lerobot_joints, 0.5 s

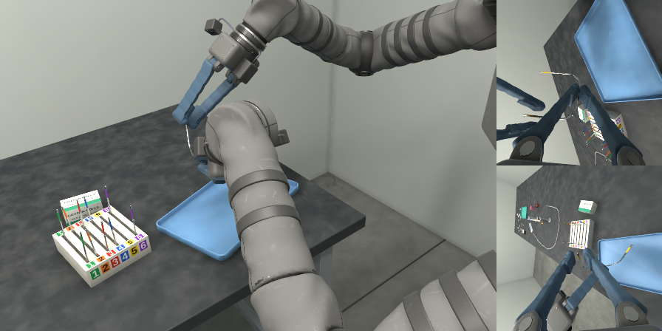R joints 49 44 -39 120 -156 94 55, 604 -164 240, 64 35 -69, -26 -75 -61, 18. L joints 50 13 -59 101 -157 73 -114, 571 -148 153, 42 -66 -62, -9 65 -76, 1. Camera 358 544 585, 16 -84 -53, -99 -15 -6
{"right_j1.pos": 49.3, "right_j2.pos": 44.2, "right_j3.pos": -38.6, "right_j4.pos": 119.7, "right_j5.pos": -156.4, "right_j6.pos": 93.8, "right_j7.pos": 55.2, "right_grip.pos": 15, "left_j1.pos": 50.2, "left_j2.pos": 13.4, "left_j3.pos": -58.6, "left_j4.pos": 100.9, "left_j5.pos": -157.5, "left_j6.pos": 72.9, "left_j7.pos": -114.4, "left_grip.pos": 1}

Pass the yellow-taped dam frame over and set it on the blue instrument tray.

{"right_j1.pos": 48.0, "right_j2.pos": 53.7, "right_j3.pos": -32.0, "right_j4.pos": 126.2, "right_j5.pos": -146.3, "right_j6.pos": 92.6, "right_j7.pos": 47.8, "right_grip.pos": 32, "left_j1.pos": 47.6, "left_j2.pos": 11.8, "left_j3.pos": -55.2, "left_j4.pos": 100.8, "left_j5.pos": -159.3, "left_j6.pos": 75.4, "left_j7.pos": -95.6, "left_grip.pos": 0}
